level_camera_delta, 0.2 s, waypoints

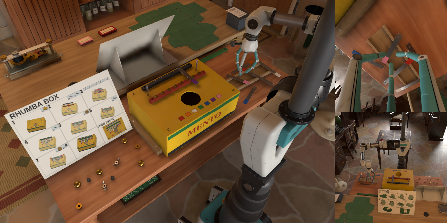R 401 925 1089, 0 100 -1, 51 0 86, 33, tips 0 -23 199, 20 11 200, -20 12 199. Base. Camera 1759, 0 76 66, 100 0 0

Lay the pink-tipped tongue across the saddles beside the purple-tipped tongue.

R502517501501500500501t500500500i500500500m499500500 B500500500
